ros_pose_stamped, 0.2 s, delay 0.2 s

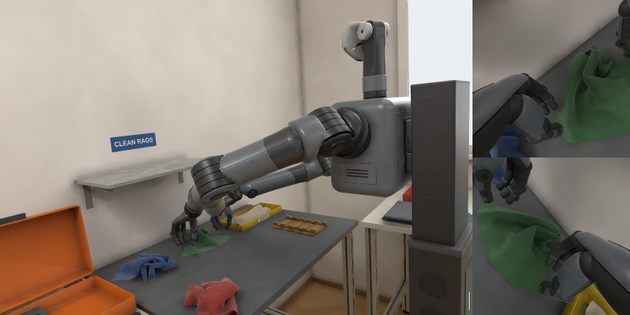R 664 58 47, 0 0 -100, 90 43 0, 27, tips 17 25 124, 25 68 125, 6 68 125, -14 68 121. L 659 242 50, 2 0 -100, -100 -10 -2, 24, tips 17 -26 124, 25 -67 125, 6 -67 125, -14 -68 121. Base. Camera -297 927 502, 69 -71 -13, -72 -69 -8
right_pose: {position: {x: 0.6637, y: 0.0576, z: 0.0466}, orientation: {x: 0.533, y: 0.846, z: -0.001, w: 0.001}}
right_gripper: {position: 0.0266}
right_thumb: {thumb_x: 0.0170, thumb_y: 0.0253, thumb_z: 0.1237}
right_index: {index_x: 0.0255, index_y: 0.0682, index_z: 0.1245}
right_middle: {middle_x: 0.0056, middle_y: 0.0684, middle_z: 0.1247}
right_ring: {ring_x: -0.0145, ring_y: 0.0681, ring_z: 0.1212}
left_pose: {position: {x: 0.6593, y: 0.2425, z: 0.0504}, orientation: {x: -0.741, y: 0.672, z: -0.009, w: 0.007}}
left_gripper: {position: 0.0242}
left_thumb: {thumb_x: 0.0169, thumb_y: -0.0265, thumb_z: 0.1238}
left_index: {index_x: 0.0253, index_y: -0.0672, index_z: 0.1249}
left_middle: {middle_x: 0.0056, middle_y: -0.0670, middle_z: 0.1246}
left_ring: {ring_x: -0.0144, ring_y: -0.0676, ring_z: 0.1212}
base: {forward: 0.0000, left: 0.0000, turn_left: 0.000}

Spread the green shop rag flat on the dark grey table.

right_pose: {position: {x: 0.6656, y: 0.0615, z: 0.0423}, orientation: {x: 0.536, y: 0.844, z: -0.001, w: 0.001}}
right_thumb: {thumb_x: 0.0170, thumb_y: 0.0254, thumb_z: 0.1237}
right_index: {index_x: 0.0252, index_y: 0.0685, index_z: 0.1245}
right_middle: {middle_x: 0.0056, middle_y: 0.0684, middle_z: 0.1248}
right_ring: {ring_x: -0.0146, ring_y: 0.0680, ring_z: 0.1213}
left_pose: {position: {x: 0.6586, y: 0.2446, z: 0.0460}, orientation: {x: -0.759, y: 0.651, z: 0.001, w: 0.001}}
left_gripper: {position: 0.0238}
left_thumb: {thumb_x: 0.0170, thumb_y: -0.0273, thumb_z: 0.1233}
left_index: {index_x: 0.0256, index_y: -0.0673, index_z: 0.1244}
left_middle: {middle_x: 0.0056, middle_y: -0.0674, middle_z: 0.1243}
left_ring: {ring_x: -0.0146, ring_y: -0.0675, ring_z: 0.1212}
